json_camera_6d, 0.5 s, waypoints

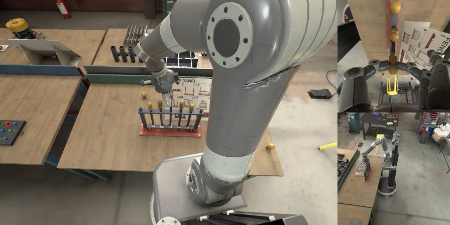R 12 -72 738, 27 49 83, 3 -87 50, 12, tips 0 -21 158, 30 95 176, 0 15 160, -30 95 176. Base. Head -10 58. Camera 957, 0 -53 -85
{"arm": {"position": [0.012, -0.072, 0.738], "rotation": [-0.963, 0.111, 0.246, 0.027, -0.867, 0.497], "gripper": 0.012, "thumb": [0.000, -0.021, 0.158], "index": [0.030, 0.095, 0.176], "middle": [0.000, 0.015, 0.160], "ring": [-0.030, 0.095, 0.176]}, "base": [0.000, 0.000, 0.000], "head": [-0.176, 1.014]}

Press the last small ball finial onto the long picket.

{"arm": {"position": [0.013, -0.064, 0.753], "rotation": [-0.970, 0.092, 0.227, 0.032, -0.871, 0.490], "gripper": 0.000, "thumb": [0.000, -0.005, 0.150], "index": [0.030, 0.095, 0.176], "middle": [0.000, -0.009, 0.145], "ring": [-0.030, 0.095, 0.176]}, "base": [0.000, 0.000, 0.000], "head": [-0.176, 1.014]}
